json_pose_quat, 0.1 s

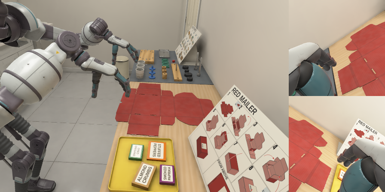R 682 -235 1054, 14 1 -99, 99 0 14, 119, tips 21 -14 152, 30 130 154, 6 130 155. L 683 237 1034, 18 0 -98, -98 0 -18, 119, tips 22 14 152, 30 -130 154, 6 -130 154. Base. Camera 848 -1011 1460, -3 88 -47, 100 4 3
{"right": {"position": [0.682, -0.235, 1.054], "rotation": [0.049, 0.706, 0.704, 0.053], "gripper": 0.119, "thumb": [0.021, -0.014, 0.152], "index": [0.030, 0.130, 0.154], "middle": [0.006, 0.130, 0.155]}, "left": {"position": [0.683, 0.237, 1.034], "rotation": [0.064, -0.704, 0.704, -0.066], "gripper": 0.119, "thumb": [0.022, 0.014, 0.152], "index": [0.030, -0.130, 0.154], "middle": [0.006, -0.130, 0.154]}, "base": [0.000, 0.000, 0.000]}

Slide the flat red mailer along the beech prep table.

{"right": {"position": [0.682, -0.240, 1.036], "rotation": [0.057, 0.703, 0.707, 0.055]}, "left": {"position": [0.683, 0.237, 1.035]}}
